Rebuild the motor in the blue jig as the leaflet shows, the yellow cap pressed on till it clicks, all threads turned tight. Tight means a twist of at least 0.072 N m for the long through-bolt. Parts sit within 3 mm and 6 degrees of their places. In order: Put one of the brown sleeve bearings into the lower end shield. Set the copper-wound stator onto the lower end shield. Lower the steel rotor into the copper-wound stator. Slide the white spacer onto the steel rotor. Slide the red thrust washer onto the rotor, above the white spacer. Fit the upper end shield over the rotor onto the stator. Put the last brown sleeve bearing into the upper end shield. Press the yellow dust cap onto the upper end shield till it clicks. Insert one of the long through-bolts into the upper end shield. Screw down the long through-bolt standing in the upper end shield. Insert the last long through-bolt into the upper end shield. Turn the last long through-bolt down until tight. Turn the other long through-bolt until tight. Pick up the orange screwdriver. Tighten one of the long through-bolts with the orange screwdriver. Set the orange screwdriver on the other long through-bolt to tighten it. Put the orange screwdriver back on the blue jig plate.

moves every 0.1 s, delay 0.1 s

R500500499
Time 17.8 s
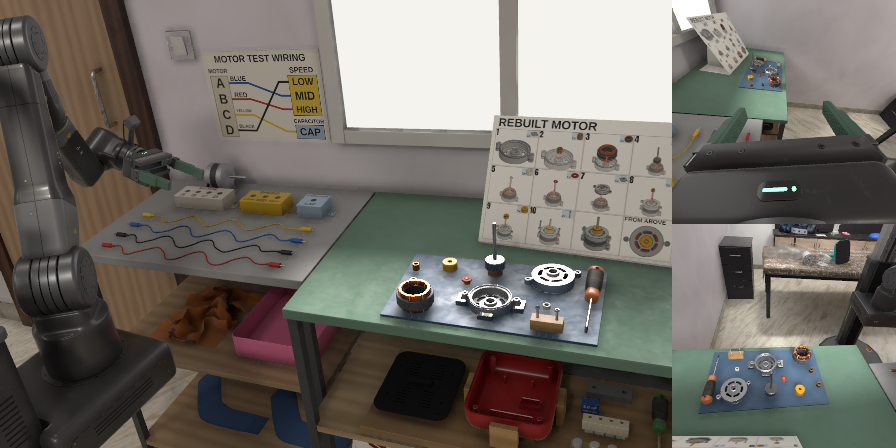C527 R401634588587527457462478410110e347548557

B500498500
B499491500
B498482500
B498472500
B497464500
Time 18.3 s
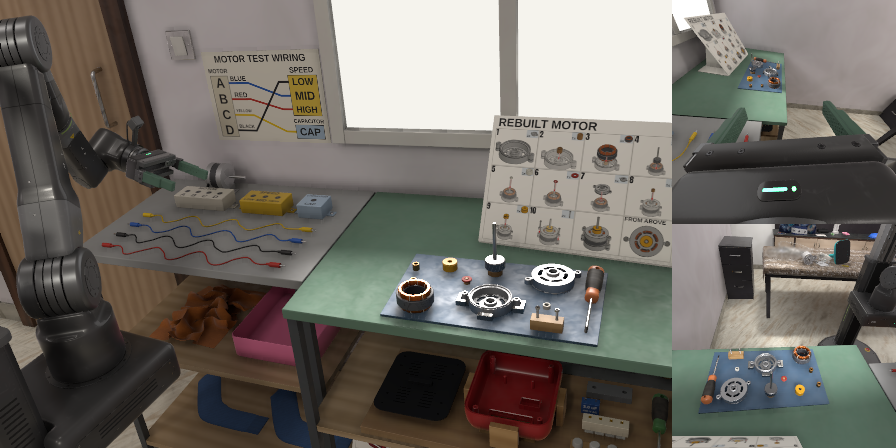C527 R406634585587526457462478410110e352548553

B496456500
B495449500
B495443499
B495438499
B495434500
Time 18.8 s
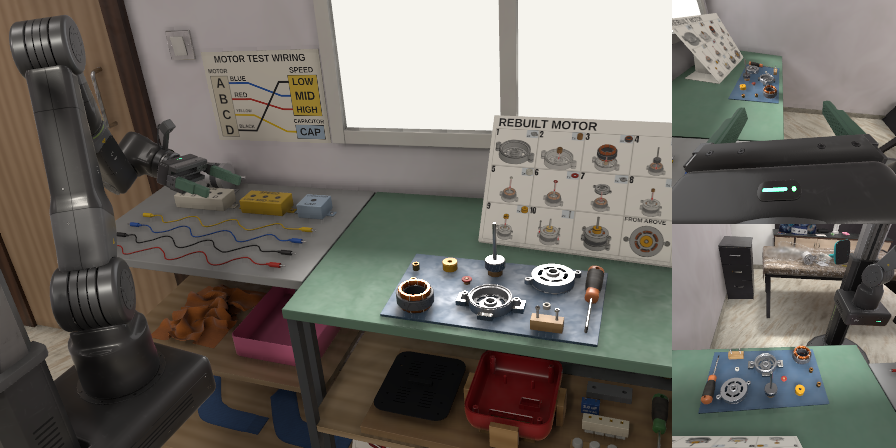C527 R430634569586526457462478410110e376548538

B494431500
B494429500
B494429499
B494430500
B494432500
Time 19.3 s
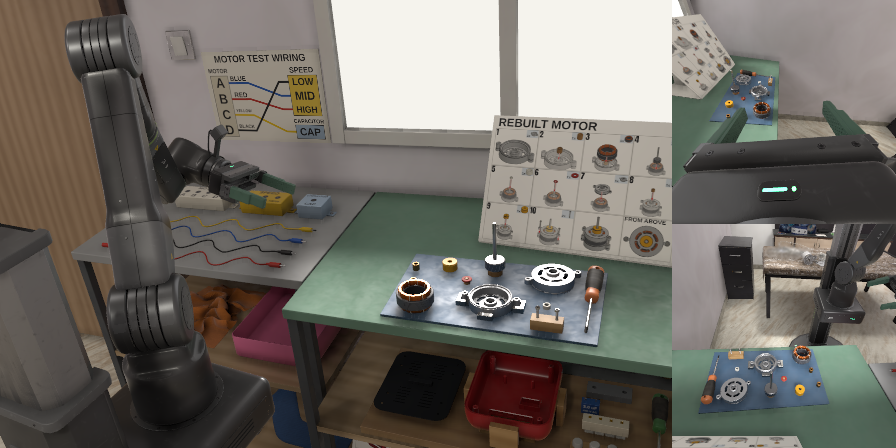C527 R462634549586527457462478410110e407548518

B494435500
B495439499
B496444499
B496451500
B496458500
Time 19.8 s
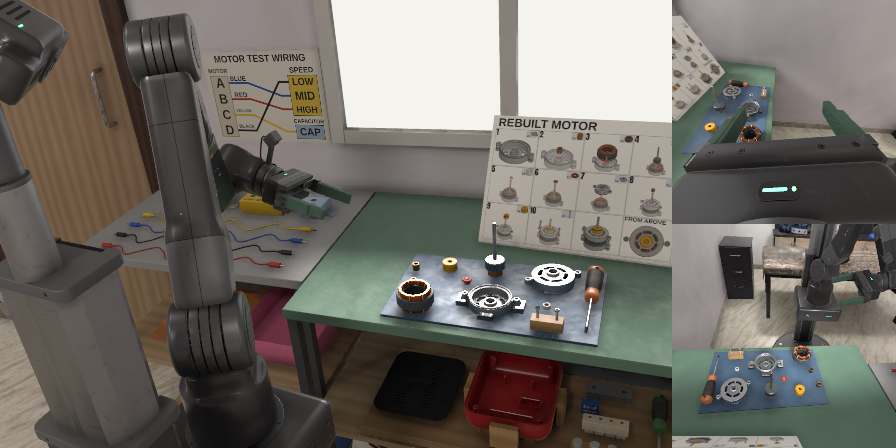C527 R489634532586527457462478410110e434548501

R499499500 B497467500
B498475500
B499484500
hold
hold
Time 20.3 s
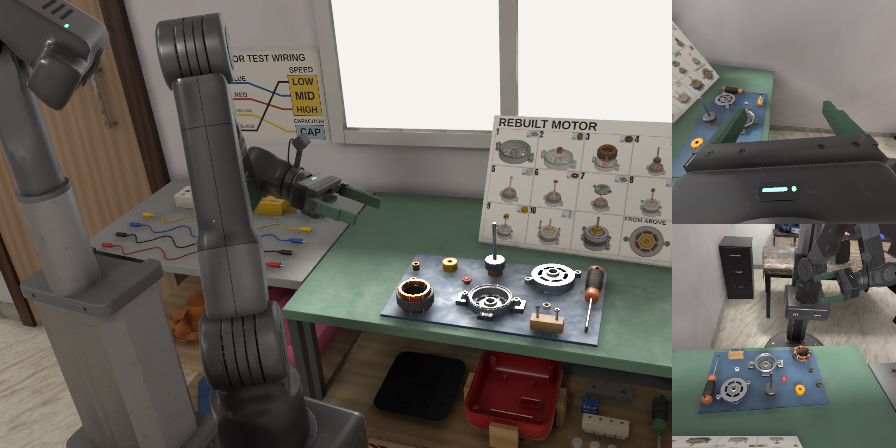C527 R499634525586527457462478410110e444548494

hold
hold
hold
R505506505
R509511511499500500460
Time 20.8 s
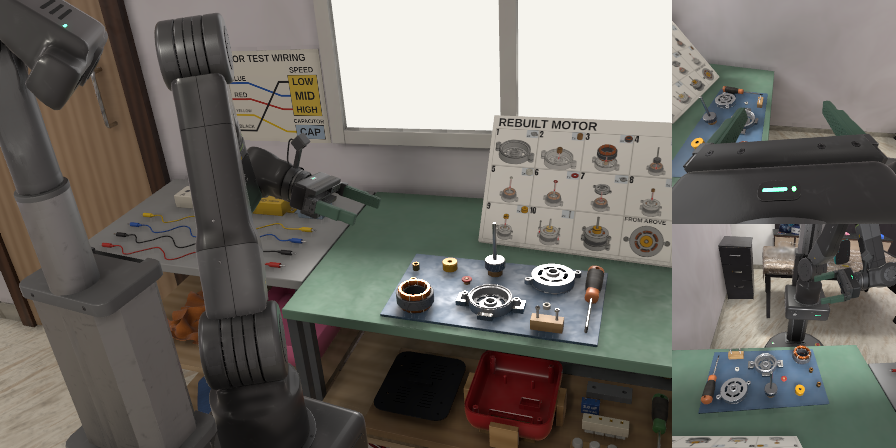C527 R499635526586527457462478410110e444548496

R510514514500497500460
R510513514502493501460
R509511513503489502500
R509511513503487503460
R510512515504485504460
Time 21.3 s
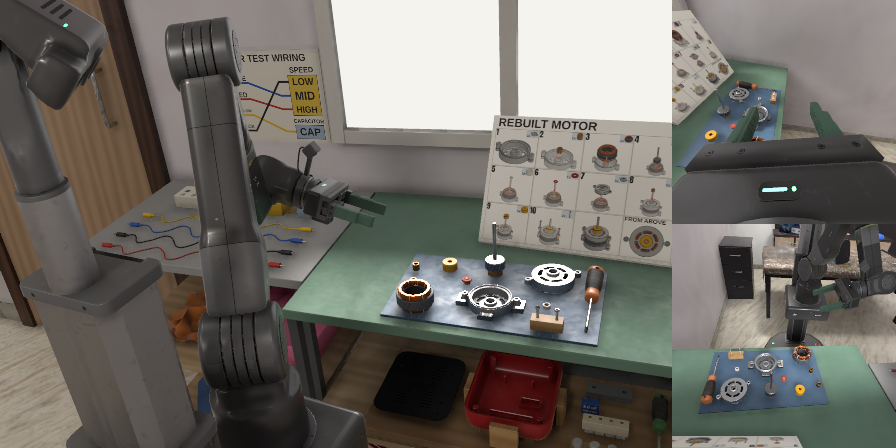C527 R504642534591529470475480405070e446550500

R511514517504483505460
R510515518505483506460
R510516518505483507464
R510516519504483508500
R510517520504484510500
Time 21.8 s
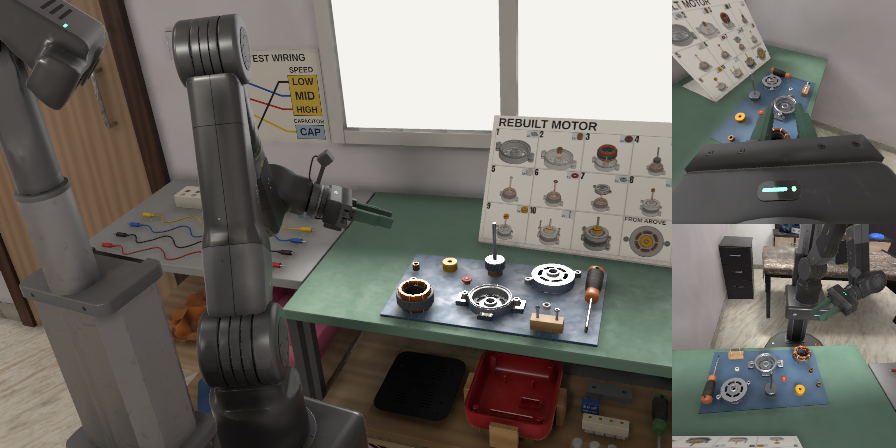C527 R510650544591541501507487401030e451549497

R510518520504485511500
R510518520504485511500
R510518520503485511500
R510518519502487511500
R509517517501489510500
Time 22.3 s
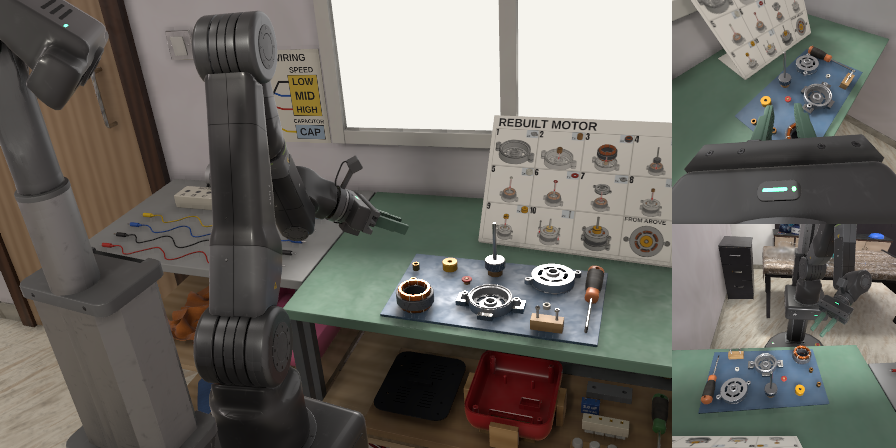C527 R515660555578557526534497406029e460549495

R508516515501492508500
R508516514500495506500
R508517513499497505500
R506513509499498503500
R503508504499499501500
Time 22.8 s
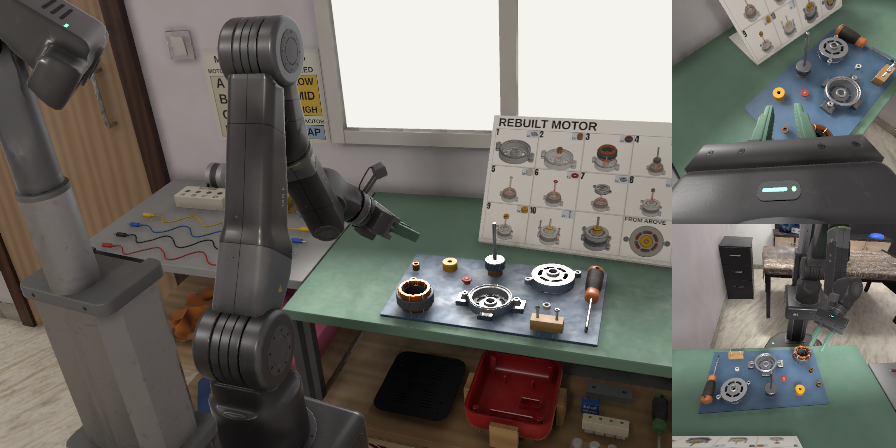C527 R520669562569565533543500410029e467552500

hold
hold
hold
R500500499
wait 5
R499498499
hold
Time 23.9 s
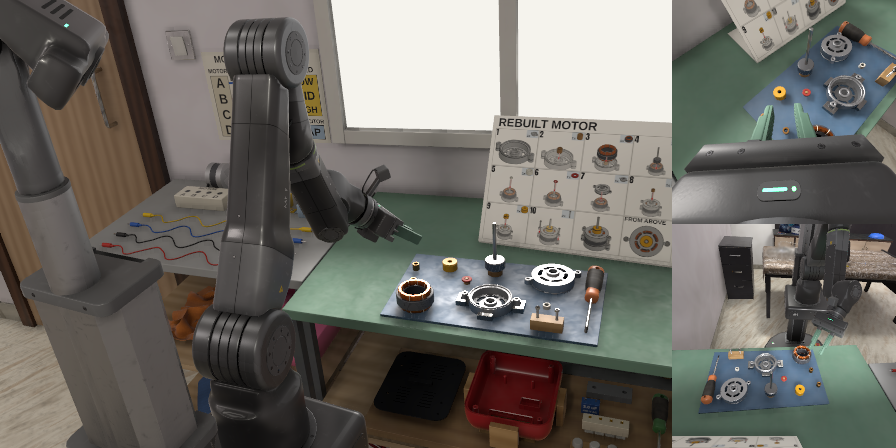C527 R520670562569565532543500410029e468553501

R499499499
hold
hold
R500497502
R501497507
R502508514500501500500
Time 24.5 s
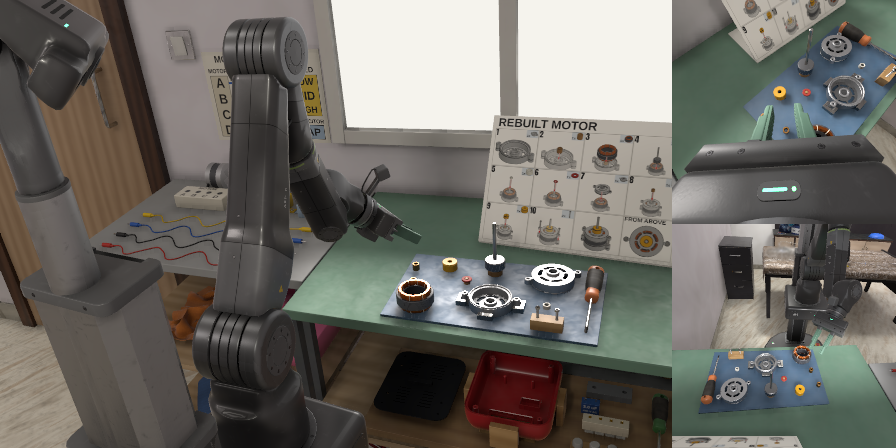C527 R520669563569565532543500410029e467553501

R503523521
R503535527500502500500
R503539528501503500500
R502534522501503500500
R502526513
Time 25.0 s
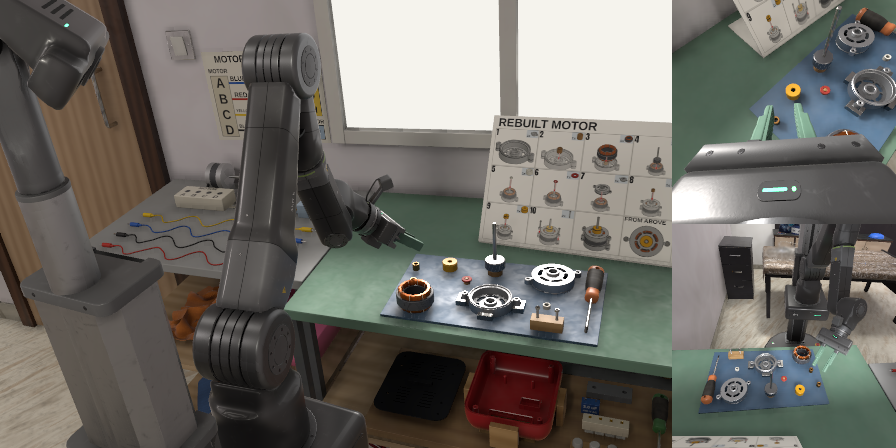C527 R522684576570565530539500408029e472566520

R501516505
R500509501
R499504499
hold
hold
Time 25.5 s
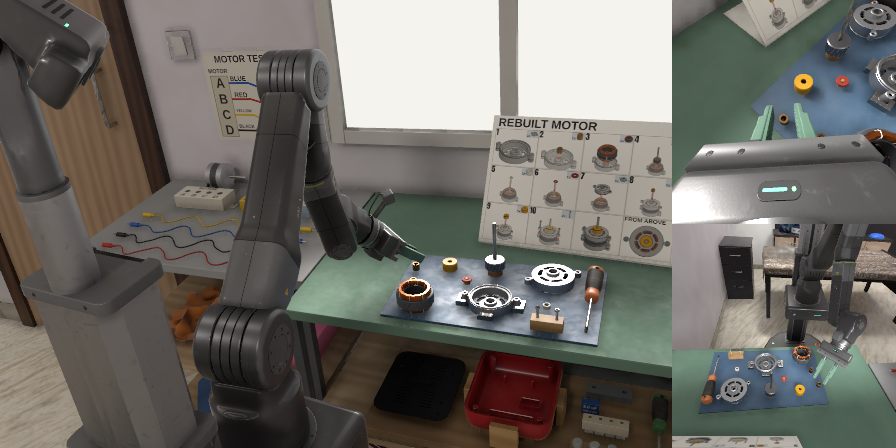C527 R522691578570565530539500408029e474570524

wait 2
R500505500
R499510501
R499511501
R499507500
hold
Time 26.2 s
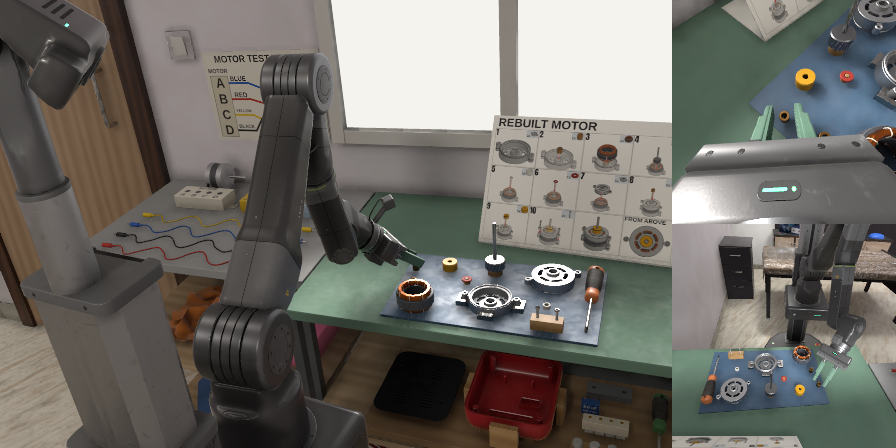C527 R522695579570565530539500408029e475573527

hold
hold
R500499499499500500471
hold
hold
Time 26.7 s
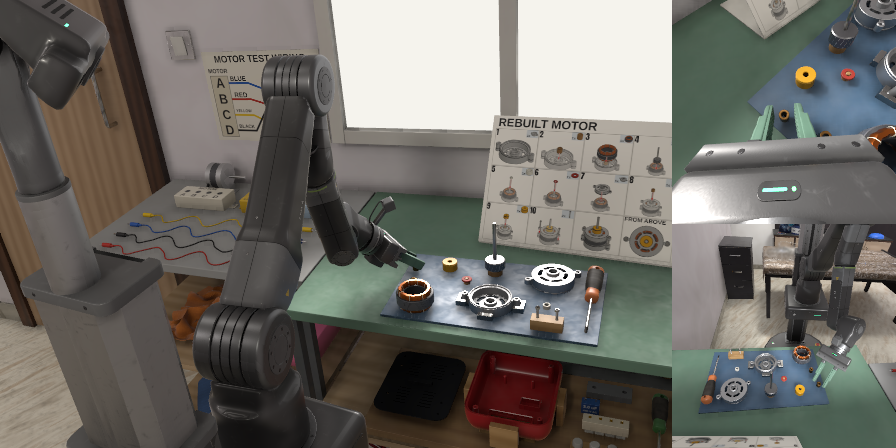C527 R522695578570566529539500408019e475573527

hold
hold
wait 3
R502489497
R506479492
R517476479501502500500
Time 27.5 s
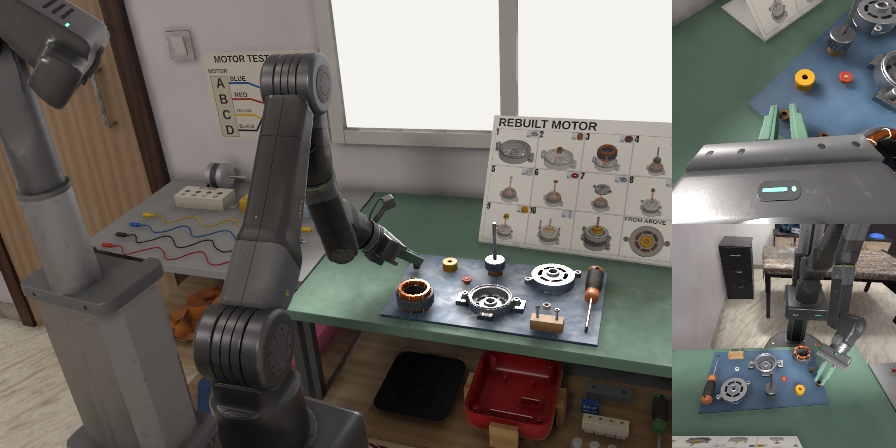C527 R523691577570565529539500408015e475570523

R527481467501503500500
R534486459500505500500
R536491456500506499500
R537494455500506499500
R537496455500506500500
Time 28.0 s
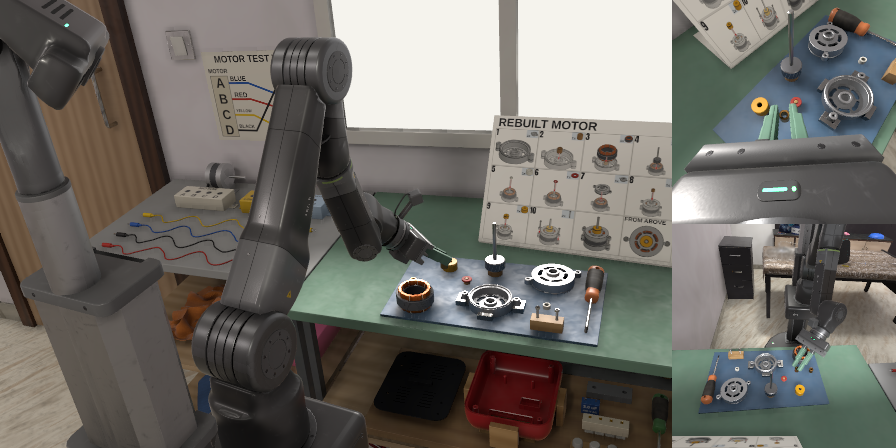C527 R540685556572565524531500405012e485563509

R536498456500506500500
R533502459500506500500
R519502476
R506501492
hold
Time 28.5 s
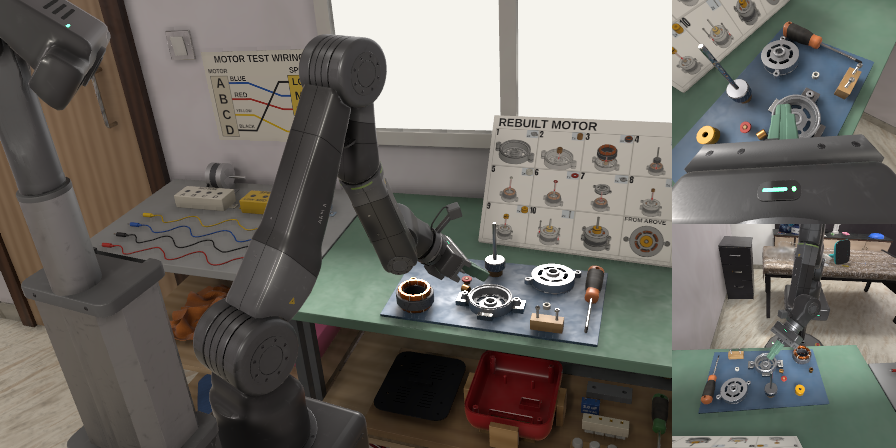C527 R552685541574565518524500403000e495562500

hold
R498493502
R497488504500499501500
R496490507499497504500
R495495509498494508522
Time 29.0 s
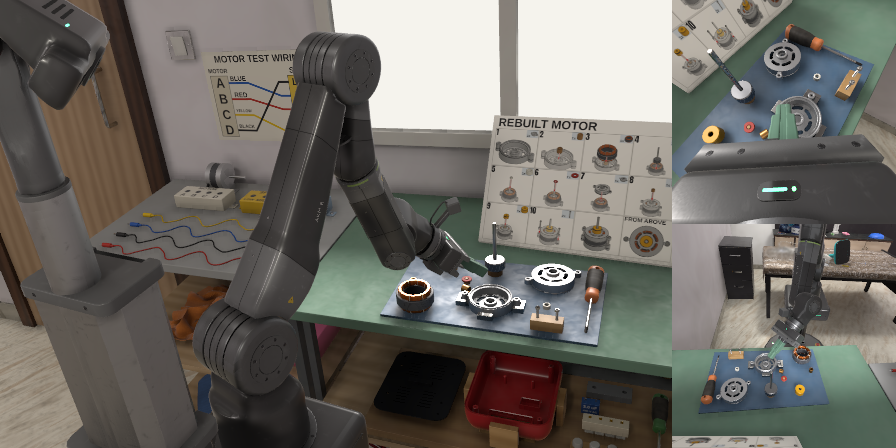C527 R552682542572567519526500403000e492560498

R494500509496492511500
R493501508495490512500
R493501508495490512500
R494502507495491511500
R496502507495492509500
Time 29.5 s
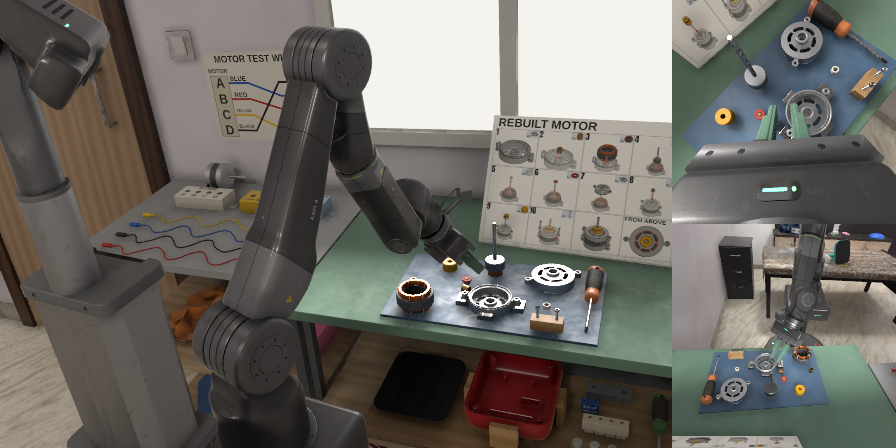C527 R549683547552582523541500409022e489558496

R497502505496494507500
R497502503497495506500
R497502502496495506500
R496504501495494507500
R493506502494493508500
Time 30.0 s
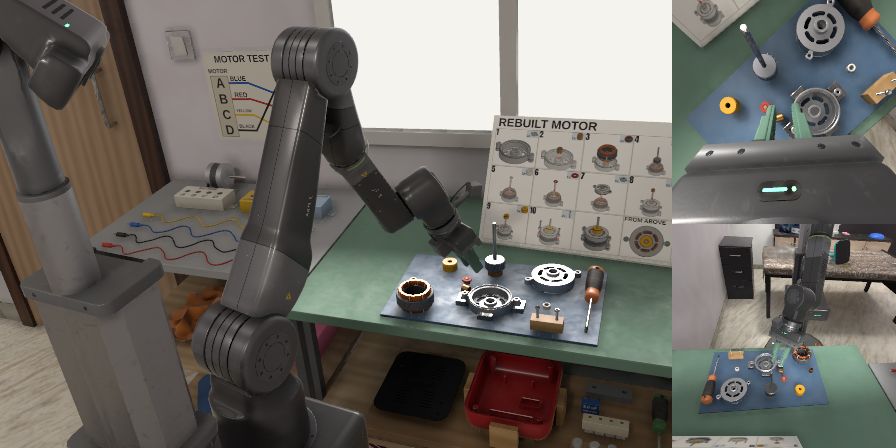C527 R548684549539589523551500414022e484558502

R493507502494492509500
R493508502493491510500
R494509501492490511500
R496510501493492509500
R497511500495494506500
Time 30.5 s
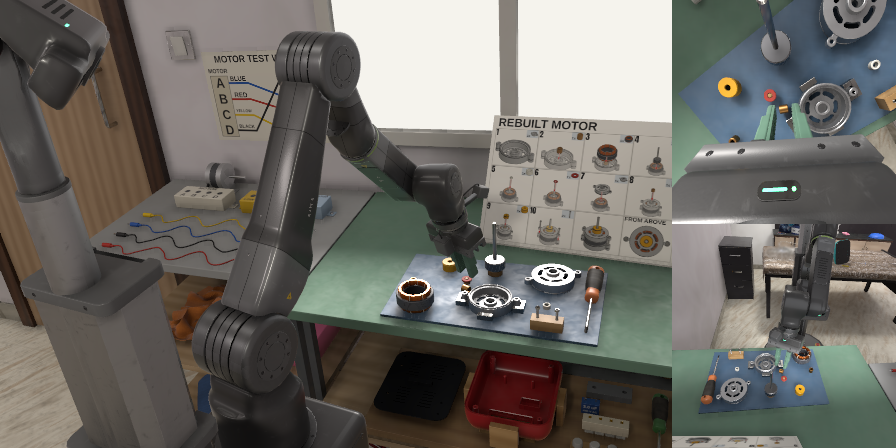C527 R545689551519597516564500423022e487562506

R498509499497497503500
R499507499
R500503499
hold
hold
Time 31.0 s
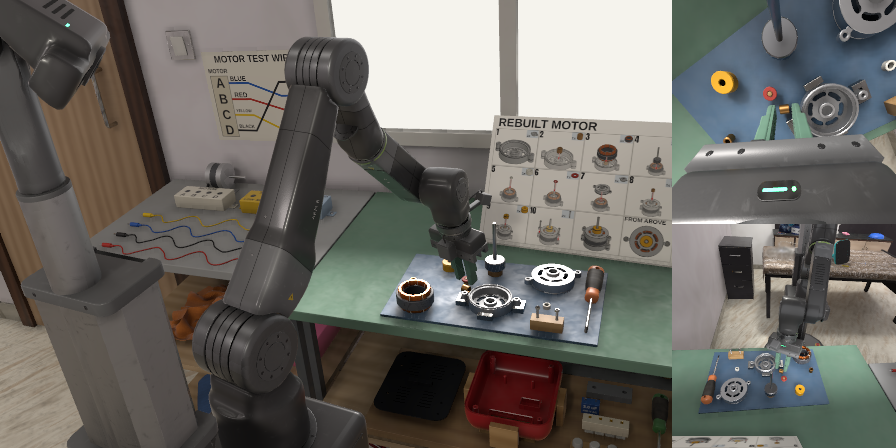C527 R545693551516598514566500425022e489564507

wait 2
R499504500500499500500
R499509500
R499512500499499500500
R499511499
R499508499
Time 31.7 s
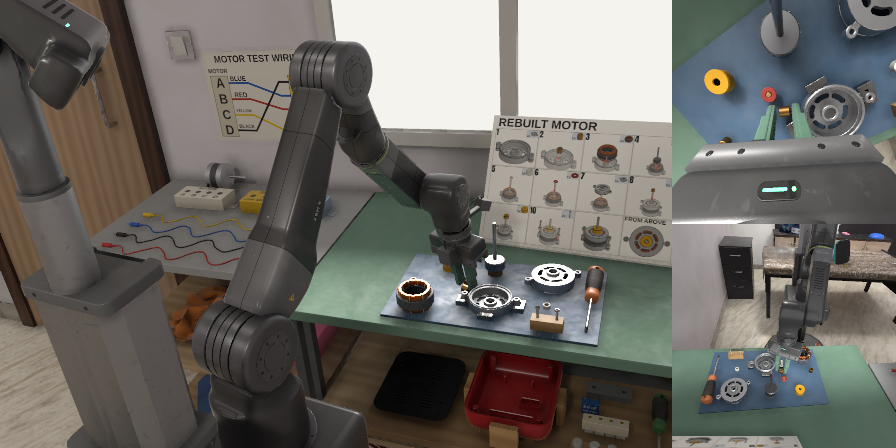C527 R544697551515598513567500426022e490566510

R499505499
hold
R500500500
R500500500501500500478
hold
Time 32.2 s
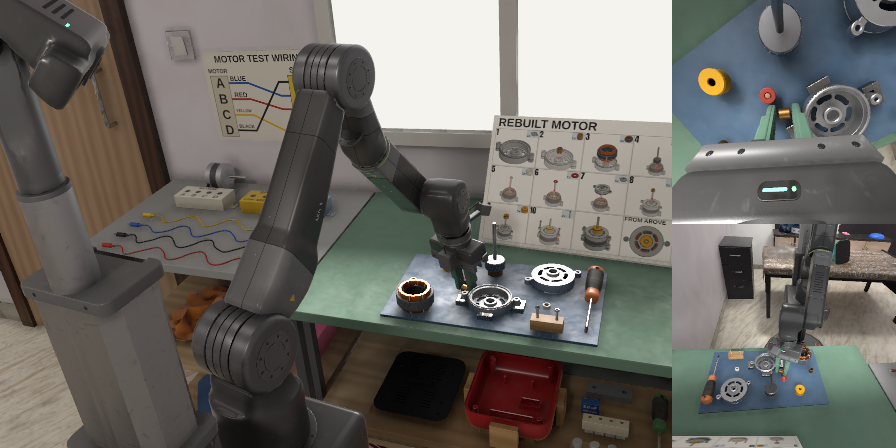C527 R544699551515598513567500426022e491567511

R499499499
hold
hold
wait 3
R499492500
R497485501
